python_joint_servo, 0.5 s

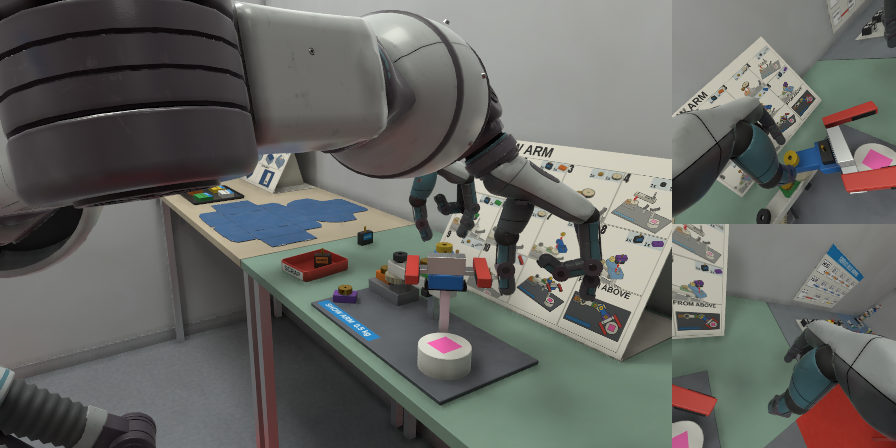R joints -19 116 57 114 65 -78 84, 748 -389 194, 1 -3 -100, 85 -53 2, 49, tips 21 12 155, 22 107 156, 8 56 112. L joints 129 24 -85 107 57 -84 75, 748 -107 184, 3 -1 -100, -98 17 -4, 25, tips 21 -26 153, 22 -90 154, 9 -55 93. Torso joints 286. Base. Camera 332 -915 458, 25 93 -28, 96 -26 -2
right.servo_j([-0.336, 2.026, 1.003, 1.997, 1.127, -1.367, 1.459])
right.gripper.move(0.049)
right.move_thumb(0.021, 0.012, 0.155)
right.move_index(0.022, 0.107, 0.156)
right.move_middle(0.008, 0.056, 0.112)
left.servo_j([2.247, 0.412, -1.484, 1.875, 0.992, -1.465, 1.307])
left.gripper.move(0.025)
left.move_thumb(0.021, -0.026, 0.153)
left.move_index(0.022, -0.090, 0.154)
left.move_middle(0.009, -0.055, 0.093)
torso.move(0.286)
base.move(0.000, 0.000, 0.000)

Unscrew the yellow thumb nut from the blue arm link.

right.gripper.move(0.119)
right.move_thumb(0.022, -0.014, 0.152)
right.move_index(0.029, 0.130, 0.153)
right.move_middle(0.006, 0.130, 0.154)
left.move_thumb(0.021, -0.026, 0.154)
left.move_index(0.022, -0.089, 0.155)
